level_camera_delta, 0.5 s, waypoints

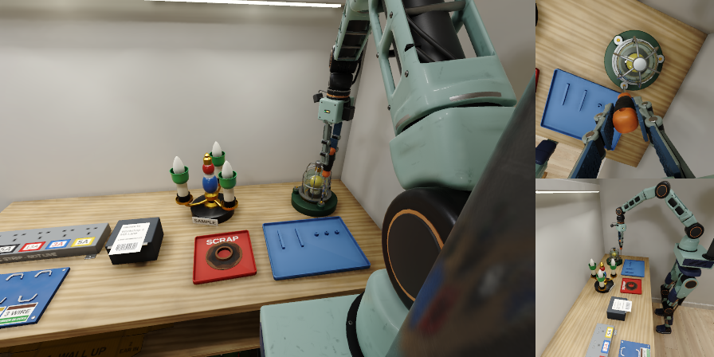R 202 344 727, 0 100 0, 69 0 73, 31. Base. Camera 580, 1 51 86, 100 -2 0

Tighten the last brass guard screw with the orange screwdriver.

R498499499500366500470 B500500500
